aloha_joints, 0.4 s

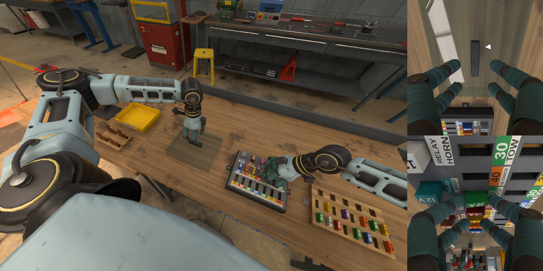R joints 90 48 -111 110 -79 48 50, 423 -81 66, -3 45 -89, -100 -7 0, 29, tips 18 -21 131, 19 24 132, -19 15 129, -19 -15 129. L joints 92 63 -101 117 -93 81 57, 424 241 113, 0 0 -100, 100 6 0, 38, tips 19 27 131, 19 -27 131, -19 -27 131, -19 27 131. Torso joints 773. Base. Camera 119 36 585, 54 29 -79, 47 -88 0
[1.609, 1.096, -1.764, 2.033, -1.630, 1.416, 1.003, 0.34, 0.019, 0.027, 0.131, 0.019, -0.027, 0.131, -0.019, -0.027, 0.131, -0.019, 0.027, 0.131, 1.571, 0.836, -1.942, 1.915, -1.386, 0.835, 0.869, 0.26, 0.018, -0.021, 0.131, 0.019, 0.024, 0.132, -0.019, 0.015, 0.129, -0.019, -0.015, 0.129, 0.773, 0.000, 0.000, 0.000]

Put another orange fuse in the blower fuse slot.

[1.610, 1.096, -1.763, 2.035, -1.631, 1.417, 1.005, 0.34, 0.019, 0.027, 0.130, 0.019, -0.027, 0.131, -0.019, -0.027, 0.131, -0.019, 0.027, 0.131, 1.616, 0.932, -1.914, 1.961, -1.336, 0.905, 0.817, 0.32, 0.018, -0.026, 0.131, 0.019, 0.026, 0.131, -0.019, 0.024, 0.131, -0.019, -0.024, 0.131, 0.773, 0.000, 0.000, 0.000]
